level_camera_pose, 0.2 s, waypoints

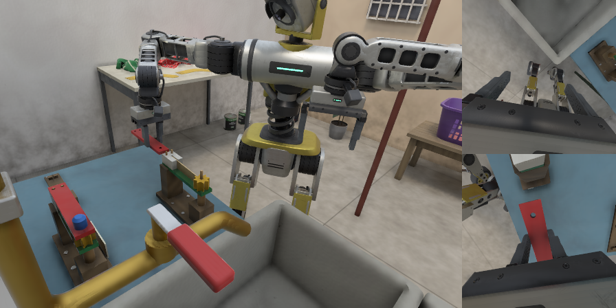R -227 427 812, 0 100 0, -74 0 -68, 35. L 247 290 605, 0 100 0, -96 0 26, 110. Base. Camera 568, 3 49 87, 100 -6 0
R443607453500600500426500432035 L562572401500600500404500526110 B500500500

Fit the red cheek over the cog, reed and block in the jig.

R447596444500600500426500432000
